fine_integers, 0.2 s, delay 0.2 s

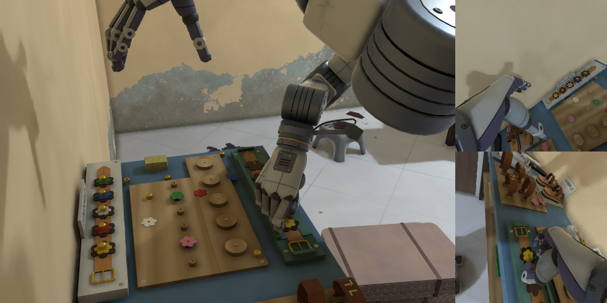R 408 -13 12, 0 0 -100, 57 82 0, 21, tips 17 23 107, 16 74 108, 6 43 74, -10 40 65, -22 40 58. L 611 28 355, 0 0 -100, -100 0 0, 96, tips 15 12 123, 21 -106 124, 4 -106 125, -13 -107 122, -28 -104 102. Base. Camera 608 659 546, -12 -87 -48, -99 14 -1
40838,-1312,1221,9374,29973,3,2098,1661,2253,10670,1638,7382,10767,585,4320,7385,-1007,4012,6518,-2216,4027,5812,61138,2754,35490,22211,-22213,-5,9600,1512,1199,12309,2106,-10569,12422,400,-10623,12529,-1251,-10687,12155,-2812,-10441,10220,0,0,0

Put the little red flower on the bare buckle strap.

45167,-5231,2447,6253,30806,-42,1967,1706,2181,10660,1631,7134,10767,621,4349,7365,-1008,4020,6531,-2160,3980,5882,61136,2754,35492,22208,-22218,-12,9600,1512,1198,12309,2106,-10568,12422,400,-10623,12529,-1251,-10687,12155,-2812,-10441,10220,9,0,0
